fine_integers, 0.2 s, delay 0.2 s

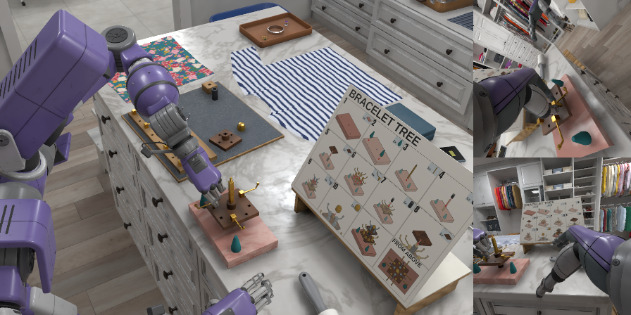R 474 -220 1041, 20 74 -64, 91 11 41, 96, tips 15 -12 123, 21 106 124, 4 106 125, -13 107 122. L 464 77 1009, 32 9 -94, -38 93 -4, 0, tips 15 -36 124, 16 -58 125, 7 -45 63, -10 -43 56. Base. Camera 388 -826 1904, 11 76 -64, 99 -15 0
47392,-22015,104125,-15363,-20850,-11308,9600,1495,-1206,12306,2111,10569,12423,396,10636,12531,-1253,10673,12161,46374,7689,100936,-5460,27497,381,38,1535,-3603,12393,1624,-5800,12513,652,-4483,6272,-983,-4300,5556,0,0,0

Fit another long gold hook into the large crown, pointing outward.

47367,-22016,104135,-15363,-20853,-11306,9600,1492,-1200,12307,2112,10562,12425,393,10631,12533,-1256,10666,12164,46333,7616,100165,-5461,27497,386,0,1622,-4634,12088,1703,-4807,12211,649,-4482,6260,-981,-4303,5549,0,-12,0
